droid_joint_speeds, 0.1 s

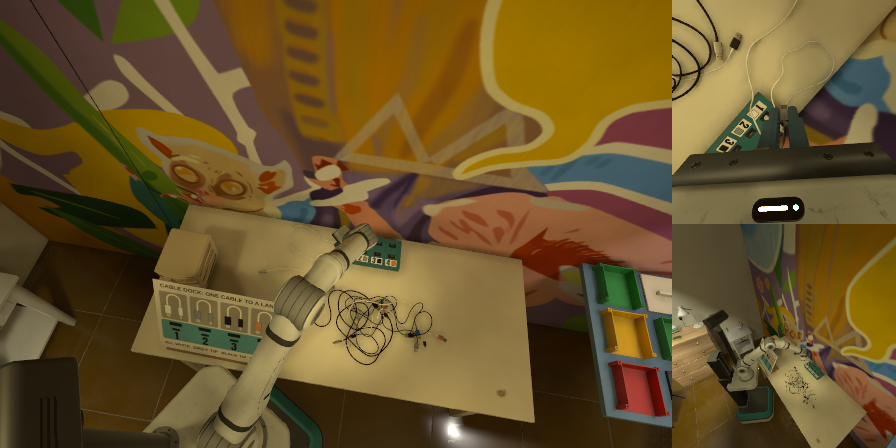R joints -5 46 81 30 50 -5, 704 147 935, 7 40 -92, 13 91 40, 10. Torso joints 511. Base. Camera 173 -166 2194, 41 26 -87, 62 -78 6

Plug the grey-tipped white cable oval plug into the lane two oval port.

[0.04, 0.28, 0.02, 0.08, -1.02, -1.45, 1.00, 0.000, 0.000, 0.000, 0.00]
